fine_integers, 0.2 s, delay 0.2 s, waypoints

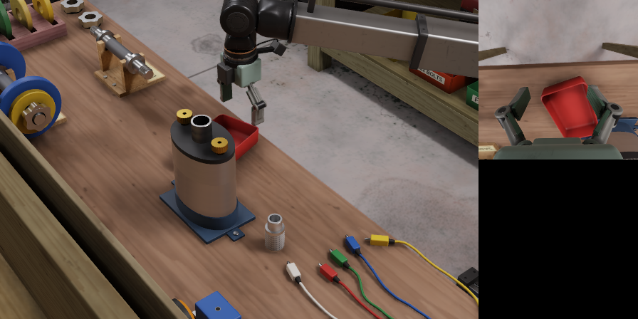R 700 -587 51, 0 0 -100, 0 100 0, 96. Camera 1491 504 1011, -45 -63 -63, -80 60 -2
70006,-58663,5096,4,-31415,7,9598

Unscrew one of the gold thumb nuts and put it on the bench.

71056,-57555,6771,4,-31415,7,9598
